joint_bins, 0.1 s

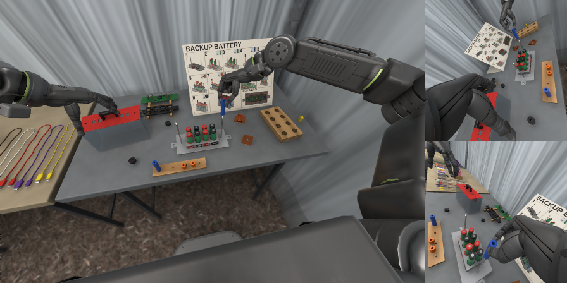R joints 100 56 -93 104 109 -51 14, 515 -129 199, -20 31 -93, 80 60 3, 3, tips 14 28 104, 14 51 105, 5 38 53, -8 35 47, -18 35 43. L joints 135 70 -123 118 107 -55 0, 461 230 227, 0 0 -100, -71 70 0, 81, tips 13 10 103, 18 -89 104, 3 -90 105, -11 -90 102, -24 -88 86. Torso joints 625. Base. Camera 126 -14 507, 59 -12 -80, -19 -98 0

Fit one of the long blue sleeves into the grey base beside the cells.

126 128 127 129 127 130 128 0 128 128 128 128 128 128 128 128 128 128 128 128 128 128 128 128 128 128 128 128 128 128 255 128 128 128 128 128 128 128 128 128 128 128 128 128 128 128 128 128 128 128
